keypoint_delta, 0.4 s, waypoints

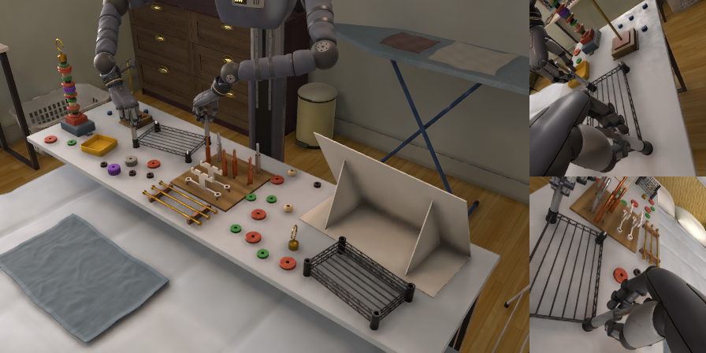R -469 880 1623, -1 100 0, 69 1 -72, 12, tips 15 33 124, 24 60 125, 6 61 125, -10 40 66, -21 39 60. L -204 880 1643, 0 100 0, 97 0 -24, 8, tips 16 -36 124, 24 -58 125, 6 -60 125, -9 -40 59, -21 -39 54. Base. Camera 982, 0 57 82, 100 0 0

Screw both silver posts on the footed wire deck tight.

R502501500518500495484499503t501503500i500500500m500497499r499500500l500499499 L499499499486501494511500507t499493498i499503499m500504499r499499498l500499499 B500500500
